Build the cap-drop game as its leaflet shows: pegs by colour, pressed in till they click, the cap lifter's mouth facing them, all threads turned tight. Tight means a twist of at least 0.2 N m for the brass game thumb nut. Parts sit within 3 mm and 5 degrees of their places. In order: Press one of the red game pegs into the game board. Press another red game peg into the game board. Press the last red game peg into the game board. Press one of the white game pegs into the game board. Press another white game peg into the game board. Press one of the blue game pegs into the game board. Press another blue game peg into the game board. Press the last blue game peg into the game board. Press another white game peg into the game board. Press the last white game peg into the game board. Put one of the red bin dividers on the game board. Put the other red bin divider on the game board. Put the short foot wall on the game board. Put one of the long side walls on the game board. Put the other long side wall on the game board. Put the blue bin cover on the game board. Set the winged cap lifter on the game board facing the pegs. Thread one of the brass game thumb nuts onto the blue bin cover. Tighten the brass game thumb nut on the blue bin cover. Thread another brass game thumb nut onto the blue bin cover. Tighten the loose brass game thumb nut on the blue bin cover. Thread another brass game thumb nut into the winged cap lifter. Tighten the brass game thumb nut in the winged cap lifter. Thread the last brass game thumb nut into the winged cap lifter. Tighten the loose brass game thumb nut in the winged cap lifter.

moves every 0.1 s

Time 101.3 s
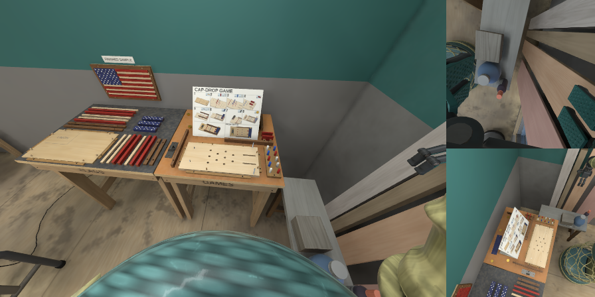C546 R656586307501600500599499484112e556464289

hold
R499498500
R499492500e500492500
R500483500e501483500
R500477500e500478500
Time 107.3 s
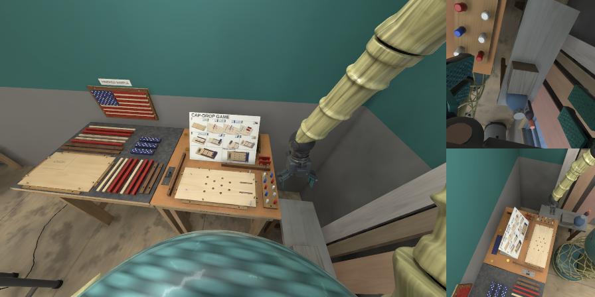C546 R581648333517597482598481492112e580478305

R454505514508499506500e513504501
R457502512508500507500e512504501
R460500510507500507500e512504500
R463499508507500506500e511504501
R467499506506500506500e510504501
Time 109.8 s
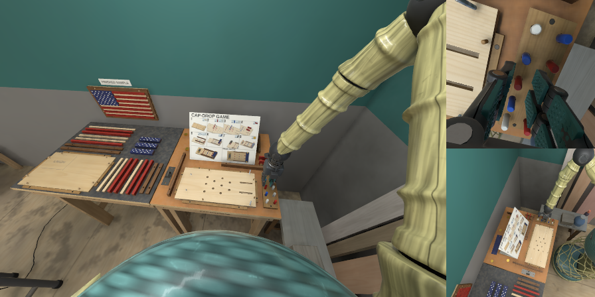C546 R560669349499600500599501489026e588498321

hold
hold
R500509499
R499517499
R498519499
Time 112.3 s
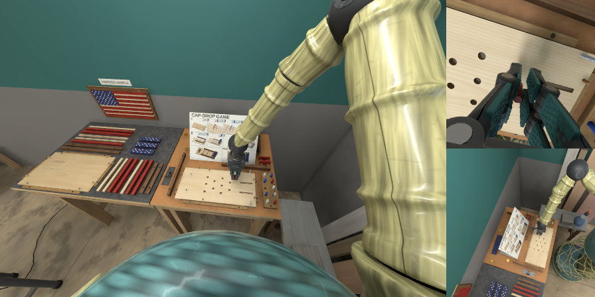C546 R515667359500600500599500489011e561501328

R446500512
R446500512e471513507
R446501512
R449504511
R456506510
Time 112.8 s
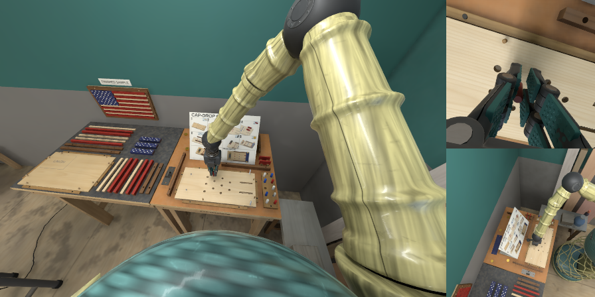C546 R487668366500600500599500489011e544508332

R470510507e482516507
R483511503e489514506
R493508501e494507503
Re498502501
hold
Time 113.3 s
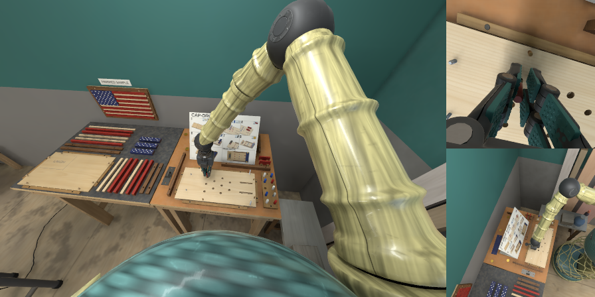C546 R479672367500600501599500489011e538514334

hold
hold
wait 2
R501499501
hold
hold
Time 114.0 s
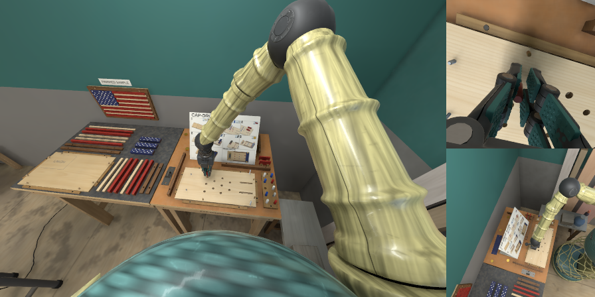C546 R480672367500600501599500489011e539514334

hold
R499503500
R499506500500499500500
R499507500
R499505500
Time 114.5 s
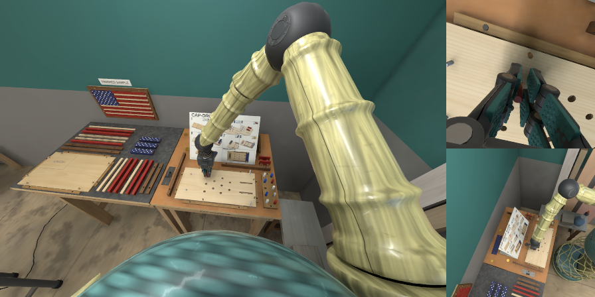C546 R480674367500600500599500490011e538515335

R500506500
R500507500
R500508500
R500509500
R500509500
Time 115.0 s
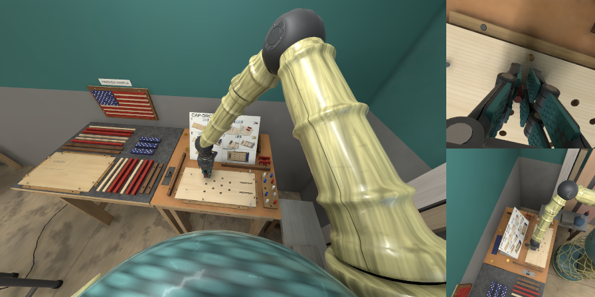C546 R479676368500600500599500490011e537517336

R500510500
R500508500
R500505500
R500501500
R500496500
R500495500
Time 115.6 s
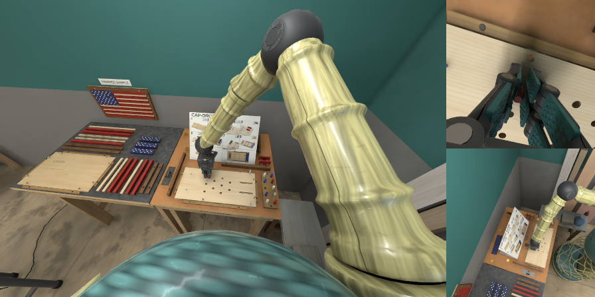C546 R480677367500600500599500490011e536517335

hold
hold
hold
R500500500
R500501500500500500515
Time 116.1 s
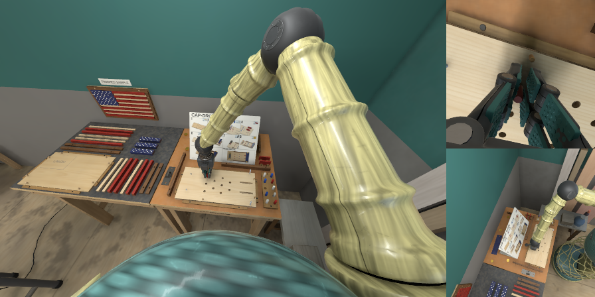C546 R480677367500600501599500490011e536517335

hold
hold
hold
R500498500
R500486499
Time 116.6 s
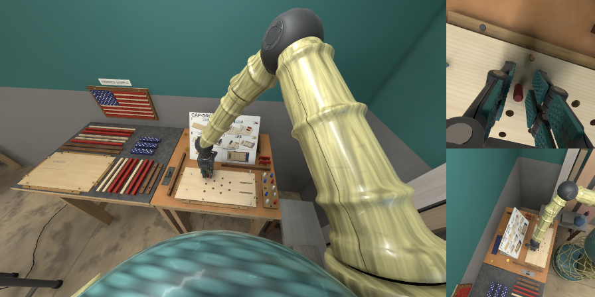C546 R480677367500600501599500490026e536517335

R503474499
R519475498e524480493
R536485496e533484496
R548494496e535487496
R552498495e535489496
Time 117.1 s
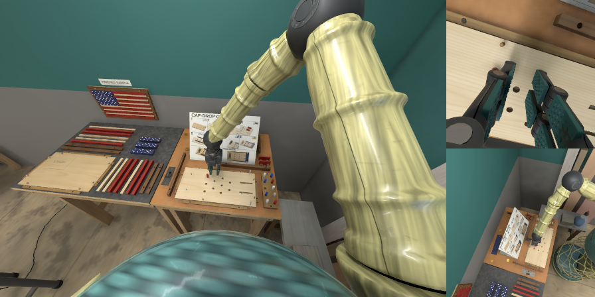C546 R493667366500600501599500490026e548508332

R553500494
R553499495
R553500495
R554500495e538495494
R553501495e540496493
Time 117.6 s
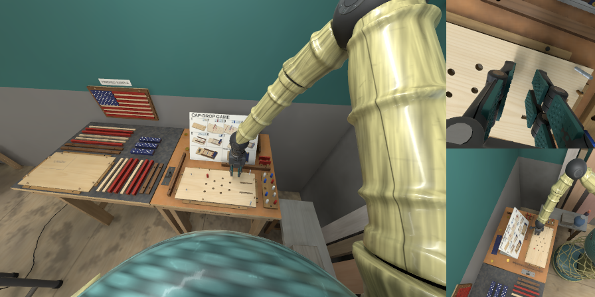C546 R522667363499600501599501490026e567503329

R553500495
R553500495
R552500495e539497489
R552501495e541499489
R553501495e541500487
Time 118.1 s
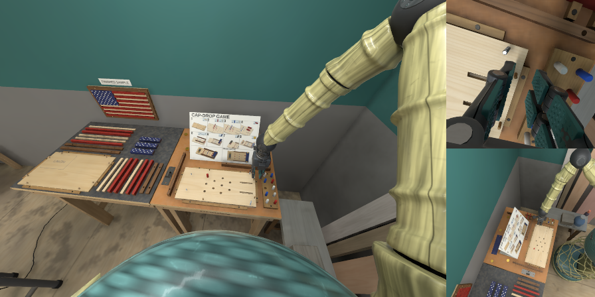C546 R551667361499600501600501490026e589501323

R548502496
R541503496
R530504497
R519505498
R509504499
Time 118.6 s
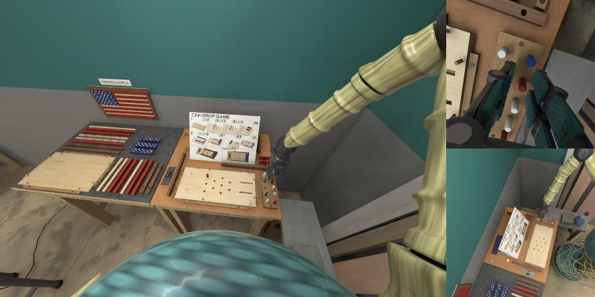C546 R570669359499600500599501490026e603503319

hold
hold
hold
hold
hold
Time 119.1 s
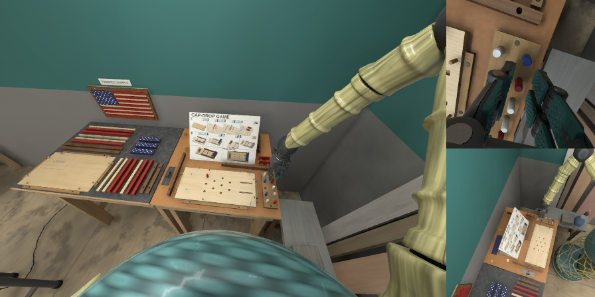C546 R571670359500600500599500490026e603503319

R500508499
R501515498e496510509
R500518498
R500515500
R500508500
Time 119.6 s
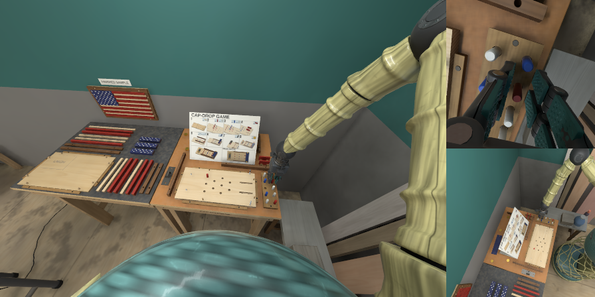C546 R571677358500600500599500490026e600507323

hold
hold
R499500500500500500474
hold
hold
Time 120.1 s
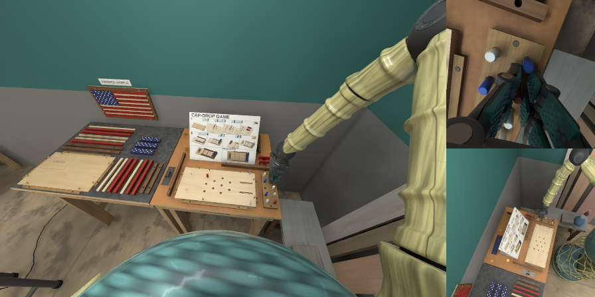C546 R571677358500600500599500490011e600508323

hold
R500498499
R500488499
R498477500
R490470499
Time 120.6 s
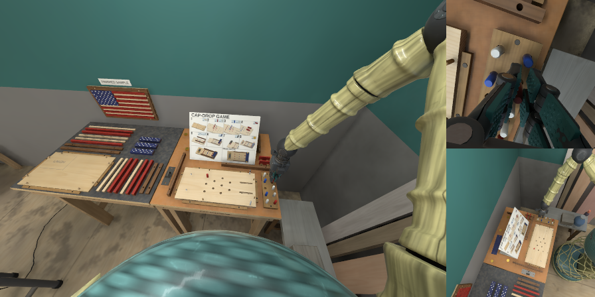C546 R570671358500600501599500490011e601504320

R479470499e499481487
R464477499e485485496
R453486499e470490504
R448493499e461494509
R447497499e460497511
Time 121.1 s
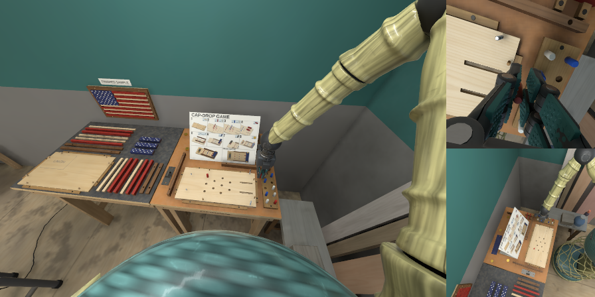C546 R549662357500600500599500490011e590496319

R447499498e459499511
R447500498e459500510
R447499499e461501508
R447499499e462502507
R447500498e462504506
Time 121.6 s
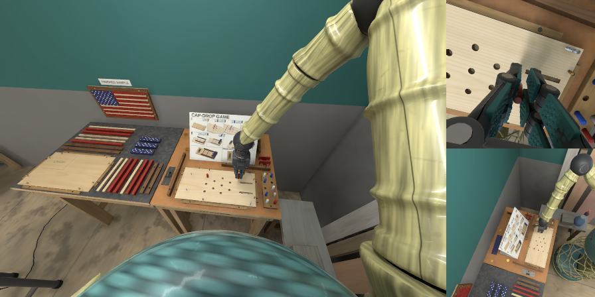C546 R520662357500600500599500490011e567497324

R448500498e463504505
R447500499e464505504
R447500499e465507504
R447503499e464509504
R450507498e464512505
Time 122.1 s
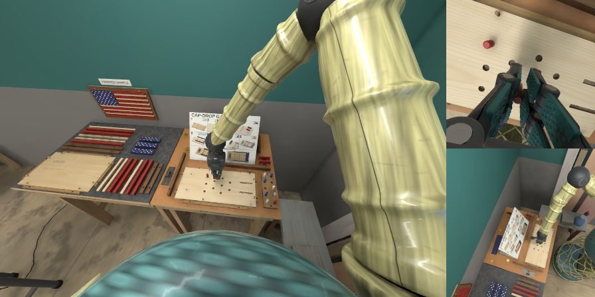C546 R491663356500600500599500490011e546500327

R457514498
R465520499
R479521500
R491517500e493515508
R499509500
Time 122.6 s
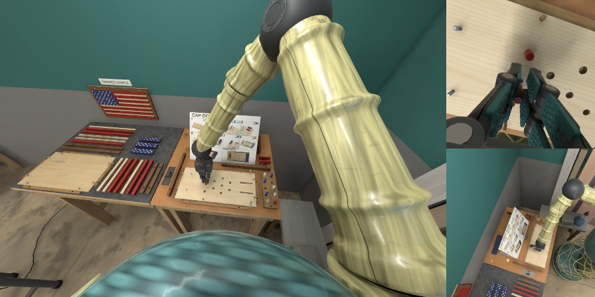C546 R478672356500600500599500490011e533509330

hold
hold
hold
hold
hold
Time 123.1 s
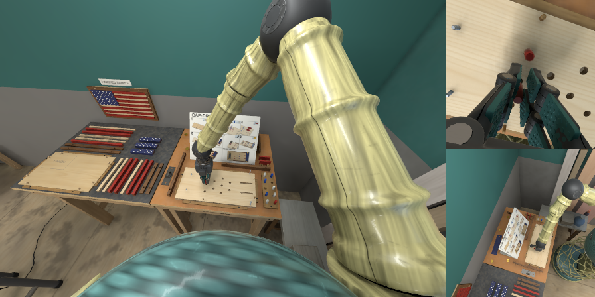C546 R479672356500600501599500490011e533510331

R500502501e503504503
R498505501e505508505
R498506500e506508506
R500505500e506507505
R500505500
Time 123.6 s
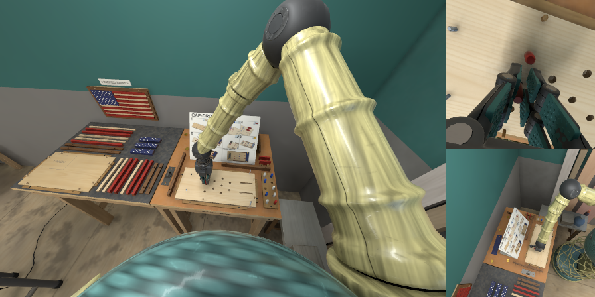C546 R478675356500600500599500490011e535513333

R500507499
R499508500e500507504
R499509500e505510506
R499509500e506510506
R500509500e505511506
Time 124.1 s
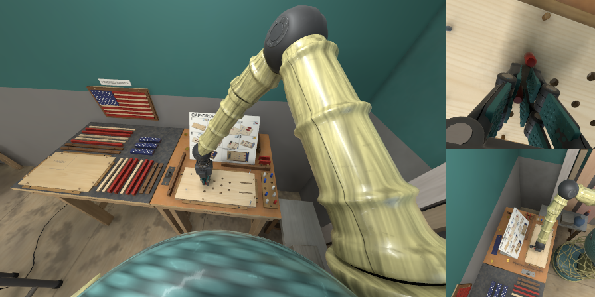C546 R478677356500600500600500490011e537516335

hold
R499504500
R499500500
R499495500
R499494500
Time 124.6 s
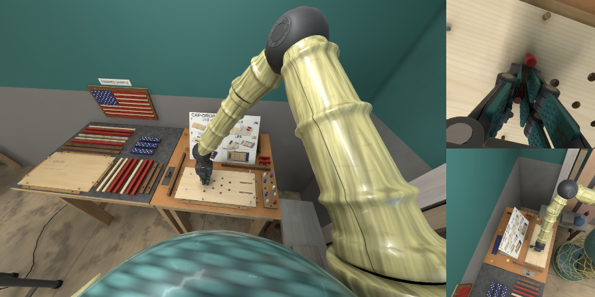C546 R478677356500600501599500490011e538516335

R500495499
hold
hold
hold
R500499500
R500501500500501500515
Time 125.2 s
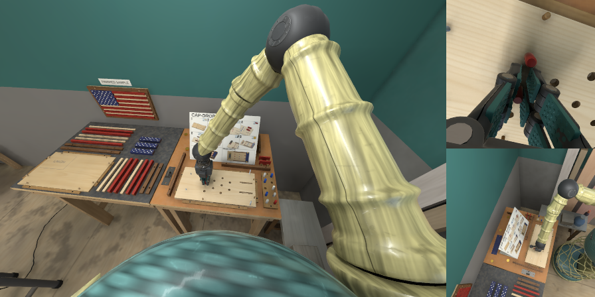C546 R478677356500600501599500490011e538516335

hold
hold
hold
R500499500
R500493500
R500486500
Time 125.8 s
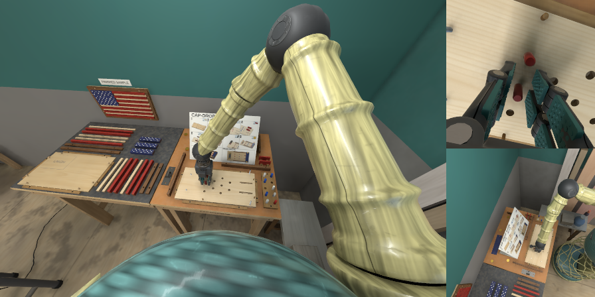C546 R478676356500600501599500489026e538515335

R500482499
R500483499e512491497
R500490500e509497499
Re504500500
hold
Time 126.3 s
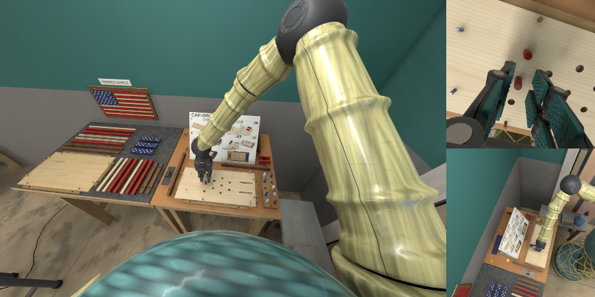C546 R478669356500600501599500489026e542511333

hold
hold
hold
R500498500e500498500
R500492499e500492500
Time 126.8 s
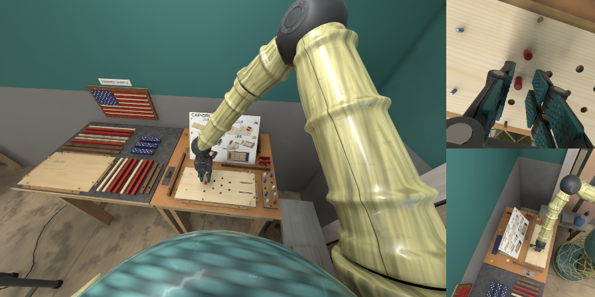C546 R478669356500600501599500489026e542511333

R500483499e500484500
R500477500e501478499
R500475500e501477499
R500476500e501478499
R500479500e500479500
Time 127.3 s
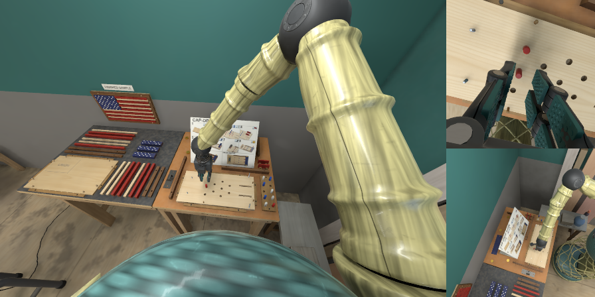C546 R478668356500600501599500489026e543510333

R499480500e500480501
R499481500e499480501
R500486500e497484502
Re498492502
hold
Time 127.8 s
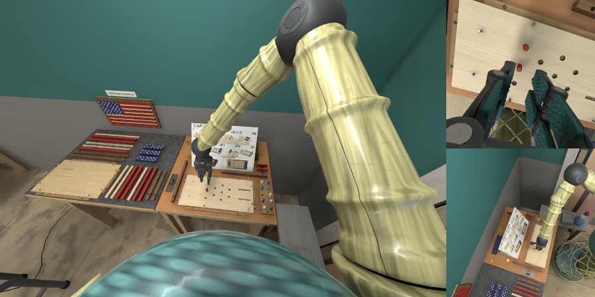C546 R478670356500600501599500489026e542512334

hold
hold
hold
B502500500
B510500500
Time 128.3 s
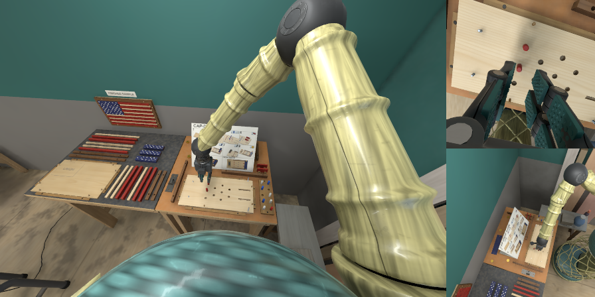C546 R478670356500600501599500489026e542512334

B523500500
B530500500
B528500500
B517500500
hold
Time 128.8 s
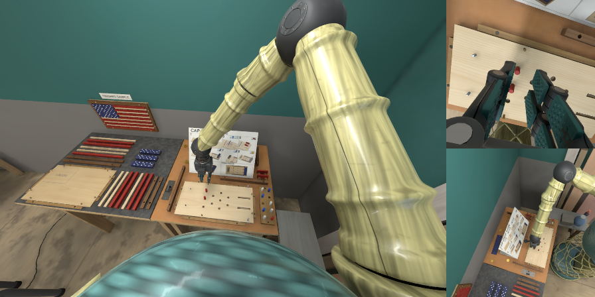C546 R478670355500600500599500489026e542512332

hold
hold
hold
hold
hold
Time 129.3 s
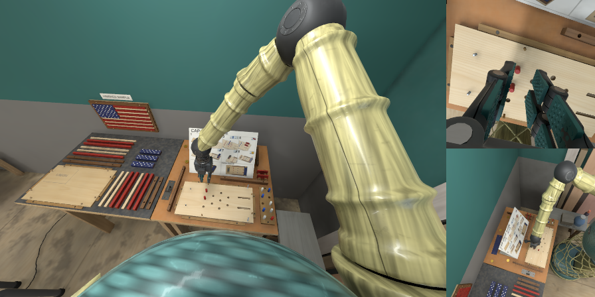C546 R478670356500600501599500489026e542512333

hold
hold
hold
hold
Re507504503
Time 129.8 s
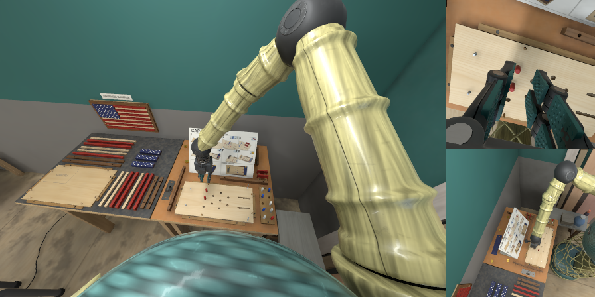C546 R478670356500600501599500489026e542512333

Re514508506
Re517510507
R502500499e518510507
R512502495e517504503
R522504489e513496498
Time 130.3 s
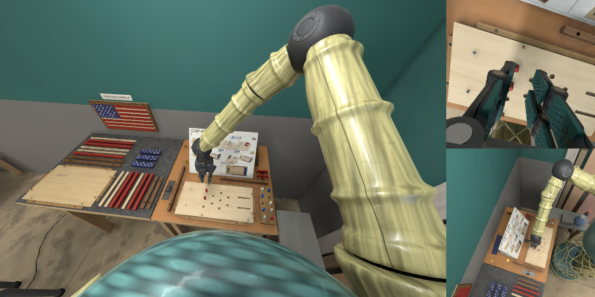C546 R480670355500600500599500489026e550516336

R534506484e513490495
R543508480e514488494
R547510478e513487494
R548509478e511488493
R547509478e508488493
